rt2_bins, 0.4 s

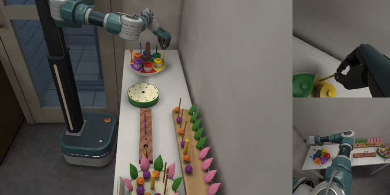R 544 87 144, 4 -1 -100, 100 1 4, 0, tips 15 40 124, 17 55 125, 7 45 63, -10 43 56, -22 42 51. Base. Camera 560 -1229 841, -7 76 -64, 99 10 2

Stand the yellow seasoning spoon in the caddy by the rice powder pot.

0 128 129 124 128 128 128 255 128 128 128 128 128 128 128 128 128 128 128 128 128 128 128 128 128 128
